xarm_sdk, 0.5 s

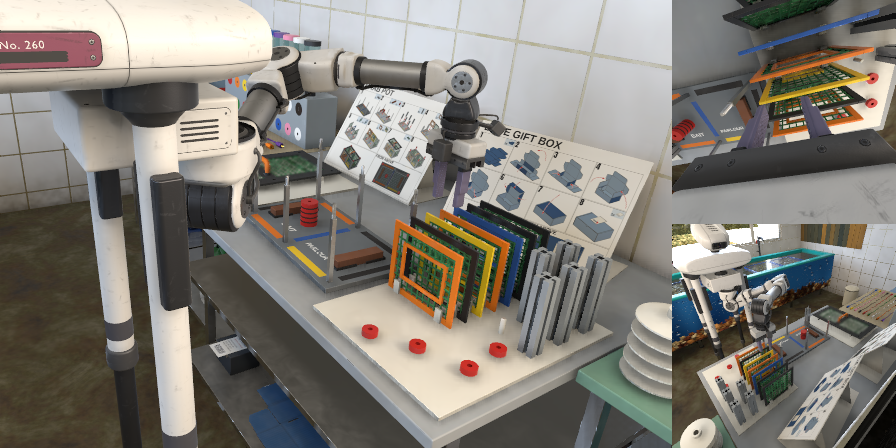R 701 -57 1009, 0 0 -100, -1 -100 0, 47. Base. Camera -85 -803 1405, 53 75 -41, 83 -55 6
arm.set_servo_cartesian([700.7, -57.2, 1009.5, -179.9, 0.1, -0.6])
arm.set_gripper_position(361)
base.move(0.0, 0.0, 0.0)

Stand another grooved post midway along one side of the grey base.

arm.set_servo_cartesian([742.2, -176.2, 992.4, -179.9, 0.2, -0.1])
